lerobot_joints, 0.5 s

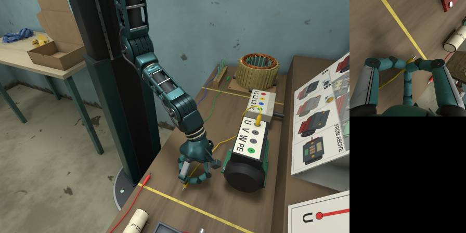R joints 5 -11 86 9 -41 115, 377 -84 787, 14 -48 -87, -72 -65 25, 5, tips 0 -14 138, 3 2 131, -12 7 138. Torso joints 813. Base. Camera 627 -317 1355, -59 47 -65, 65 76 -5
{"j1.pos": 5.3, "j2.pos": -10.7, "j3.pos": 86.0, "j4.pos": 9.0, "j5.pos": -41.5, "j6.pos": 114.8, "grip.pos": 3, "thumb_x.pos": 0.0, "thumb_y.pos": -13.5, "thumb_z.pos": 137.9, "index_x.pos": 3.5, "index_y.pos": 2.0, "index_z.pos": 131.5, "middle_x.pos": -12.4, "middle_y.pos": 7.1, "middle_z.pos": 137.9, "t1.pos": 812.5, "forward.pos": 0.0, "left.pos": 0.0, "turn_left.pos": 0.0}

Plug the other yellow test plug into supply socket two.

{"j1.pos": 8.7, "j2.pos": -8.4, "j3.pos": 79.2, "j4.pos": 13.1, "j5.pos": -37.5, "j6.pos": 108.0, "grip.pos": 0, "thumb_x.pos": 0.0, "thumb_y.pos": -8.6, "thumb_z.pos": 133.9, "index_x.pos": 3.5, "index_y.pos": 3.0, "index_z.pos": 132.5, "middle_x.pos": -6.4, "middle_y.pos": 3.2, "middle_z.pos": 132.9, "t1.pos": 812.5, "forward.pos": 0.0, "left.pos": 0.0, "turn_left.pos": 0.0}
